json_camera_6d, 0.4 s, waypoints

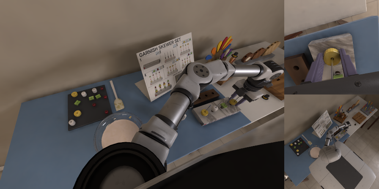R 526 37 660, 0 61 79, 34 75 -57, 33. Base. Head -22 52. Camera 606, 0 -61 -79
{"arm": {"position": [0.526, 0.037, 0.660], "rotation": [0.941, -0.266, 0.208, 0.338, 0.745, -0.575], "gripper": 0.033}, "base": [0.000, 0.000, 0.000], "head": [-0.385, 0.908]}

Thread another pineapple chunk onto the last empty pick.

{"arm": {"position": [0.526, 0.038, 0.660], "rotation": [0.941, -0.266, 0.208, 0.338, 0.747, -0.573], "gripper": 0.047}, "base": [-0.001, 0.000, 0.000], "head": [-0.386, 0.908]}
